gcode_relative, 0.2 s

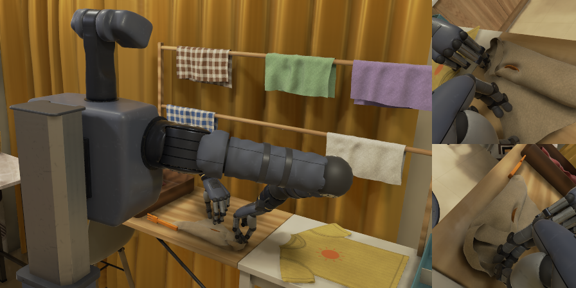R 411 -240 20, 0 0 -100, 8 100 0, 0, tips 16 45 122, 23 57 125, 6 53 124, -10 43 56, -22 42 51. L 490 -89 21, -2 -5 -100, 54 84 -5, 32, tips 15 -23 124, 24 -70 125, 6 -71 125, -10 -40 66, -21 -39 60. Base. Camera -715 -689 680, 86 43 -28, 46 -89 4

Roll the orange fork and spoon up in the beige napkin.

T2 G91 G1 X0.2 Y-0.1 Z-4.6
